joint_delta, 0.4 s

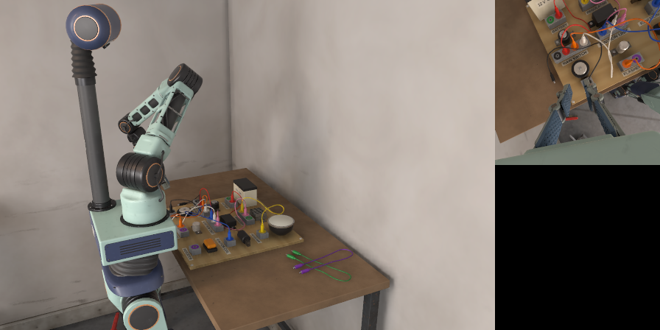R joints -37 50 61 112 109 -74 -34, 197 425 154, 40 -9 -91, -21 -98 0, 28. Torso joints 451. Base. Camera -200 -1309 873, 38 86 -35, 91 -41 -1

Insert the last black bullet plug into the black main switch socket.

R638560567415579558282500 B500500500
